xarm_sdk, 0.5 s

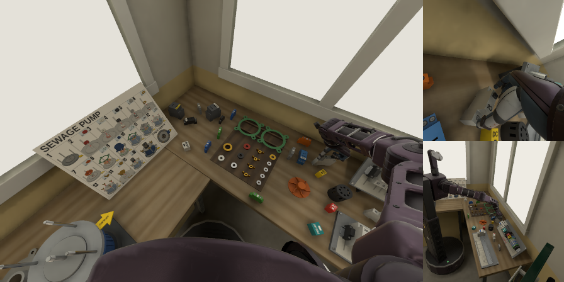R 480 -491 65, -17 -1 -98, 6 -100 0, 48, tips 13 -2 105, 12 81 105, 5 36 62, -8 34 56, -18 33 50. Base. Camera 122 3 662, 56 5 -83, 8 -100 0
arm.set_servo_cartesian([480.0, -491.0, 64.8, -179.9, 10.1, 3.5])
arm.set_gripper_position(507)
arm.move_thumb(12.5, -2.1, 104.5)
arm.move_index(12.3, 80.7, 105.5)
arm.move_middle(5.1, 36.5, 62.2)
arm.move_ring(-8.5, 34.0, 55.6)
arm.move_little(-17.7, 32.9, 49.8)
base.move(0.0, 0.0, 0.0)

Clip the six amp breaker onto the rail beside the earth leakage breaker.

arm.set_servo_cartesian([480.4, -490.7, 59.3, -179.8, 9.9, 3.5])
arm.set_gripper_position(400)
arm.move_thumb(12.5, 6.9, 104.5)
arm.move_index(12.3, 72.7, 105.5)
arm.move_middle(5.1, 36.7, 61.6)
arm.move_ring(-8.6, 34.4, 55.4)
arm.move_little(-17.3, 32.8, 49.6)
base.move(-0.3, -0.1, 0.0)
